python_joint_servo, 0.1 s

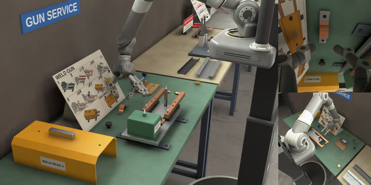R joints -26 62 -16 94 -108 -51 -30, 565 235 83, -14 35 -93, -98 -21 7, 39, tips 0 -32 176, 30 124 157, 0 30 178, -30 124 157. Torso joints 995. Base. Camera -301 1595 851, 45 -79 -42, -87 -49 0
arm.servo_j([-0.460, 1.081, -0.277, 1.644, -1.881, -0.885, -0.527])
arm.gripper.move(0.039)
arm.move_thumb(0.000, -0.032, 0.176)
arm.move_index(0.030, 0.124, 0.157)
arm.move_middle(0.000, 0.030, 0.178)
arm.move_ring(-0.030, 0.124, 0.157)
torso.move(0.995)
base.move(0.000, 0.000, 0.000)

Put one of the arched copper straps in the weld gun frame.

arm.servo_j([-0.456, 1.126, -0.261, 1.624, -1.857, -0.848, -0.568])
arm.move_ring(-0.030, 0.123, 0.157)
